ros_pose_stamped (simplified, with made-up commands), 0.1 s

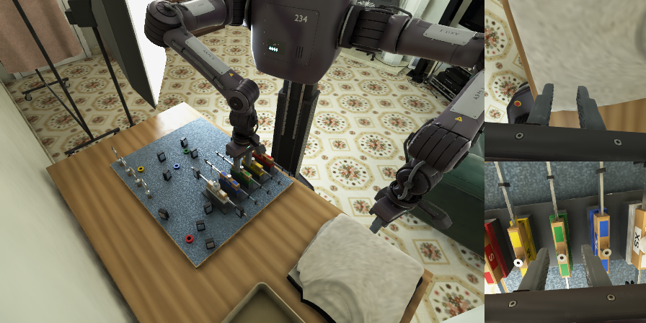R 378 -18 876, 0 -1 -100, 95 -32 0, 39. L 427 432 926, 0 0 -100, 85 -53 0, 28. Base. Camera 913 281 1542, -60 -34 -73, -49 87 0
right_pose: {position: {x: 0.3779, y: -0.0175, z: 0.8763}, orientation: {x: 0.811, y: 0.584, z: -0.002, w: 0.002}}
right_gripper: {position: 0.0391}
left_pose: {position: {x: 0.4271, y: 0.4320, z: 0.9258}, orientation: {x: 0.875, y: 0.484, z: -0.002, w: 0.001}}
left_gripper: {position: 0.0283}
base: {forward: 0.0000, left: 0.0000, turn_left: 0.000}

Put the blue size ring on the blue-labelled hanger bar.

right_pose: {position: {x: 0.3858, y: -0.0609, z: 0.8917}, orientation: {x: 0.848, y: 0.530, z: -0.003, w: 0.002}}
left_pose: {position: {x: 0.4272, y: 0.4317, z: 0.9260}, orientation: {x: 0.875, y: 0.485, z: -0.001, w: 0.001}}
